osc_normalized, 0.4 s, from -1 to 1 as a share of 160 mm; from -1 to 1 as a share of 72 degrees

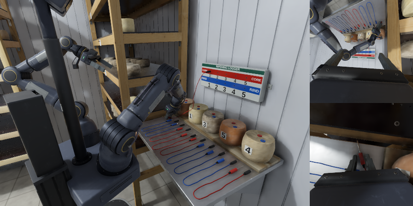R 590 -28 896, 6 47 -88, 99 -12 0, 26. L 230 104 1292, 52 -63 -58, 77 64 0, 110. Base. Camera -213 -681 1404, 67 65 -36, 68 -73 -5

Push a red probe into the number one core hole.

[-0.004, 0.000, 0.001, 0.000, 0.000, 0.000, 1.00, 0.000, 0.000, 0.000, 0.000, 0.000, 0.000, -1.00, 0.000, 0.000, 0.000]
